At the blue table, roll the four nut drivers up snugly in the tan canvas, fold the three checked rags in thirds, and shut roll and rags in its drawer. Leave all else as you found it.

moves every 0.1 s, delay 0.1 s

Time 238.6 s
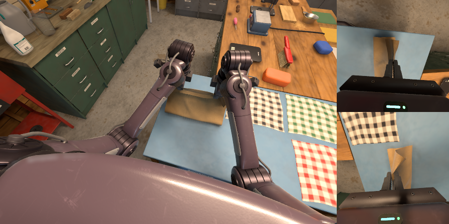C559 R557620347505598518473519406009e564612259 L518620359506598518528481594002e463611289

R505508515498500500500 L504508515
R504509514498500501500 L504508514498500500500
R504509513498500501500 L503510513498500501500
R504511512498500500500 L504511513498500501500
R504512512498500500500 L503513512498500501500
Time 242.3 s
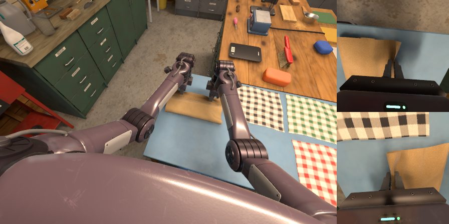C559 R563654366500600500472500404012e559600275 L523654378500600500529500596006e478599299

R502499507 L502499506
R502499506 L502499507
R502499506 L502499507
R502499506 L502499506
R503499506 L501499506
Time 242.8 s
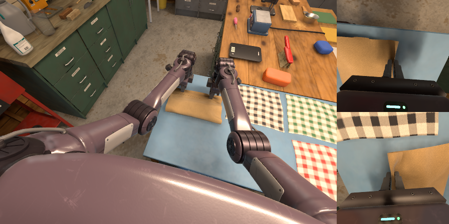C559 R564654371500600500472500404012e560595279 L525654383500600500529500596006e480593303

R502499506 L501499506501500500497
R502499506 L501499506
R502499506 L501499506
R502499506 L501499506500500500509
R502499506 L501498506
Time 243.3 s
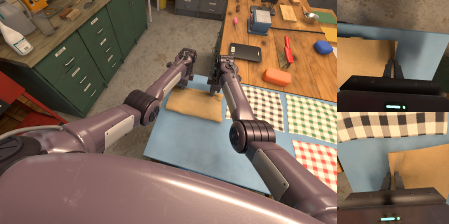C559 R566655376500600500472500404012e560588285 L526655388500600500529500596006e482586308

R502498505 L501498505
R502498504 L500497501e504461517
Le501477510
hold
hold
